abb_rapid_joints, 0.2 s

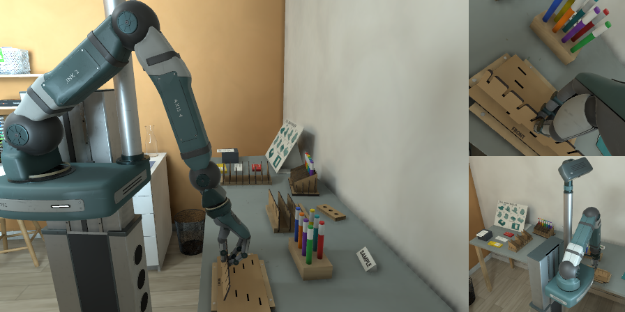R joints -93 44 121 -4 -7, 23 437 83, 9 -29 -95, -15 94 -30, 0, tips 15 40 124, 21 55 126, 4 55 125. Torso joints 748. Base. Camera 678 527 534, -96 -10 -26, -9 100 -2
MoveAbsJ [-93.4,44.2,120.5,-4.3,-6.8], vmax, fine, tool0;
g_MoveTo 0.0;
Set_thumb [15.1,40.3,124.4];
Set_index [20.7,54.7,125.6];
Set_middle [3.8,55.3,124.9];
Set_torso [748.4];
Set_base [0.0,0.0,0.0];

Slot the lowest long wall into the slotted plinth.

MoveAbsJ [-93.6,44.5,120.6,-5.0,-6.7], vmax, fine, tool0;
Set_thumb [16.1,50.4,121.0];
Set_index [20.3,47.8,123.2];
Set_middle [4.1,51.7,123.4];
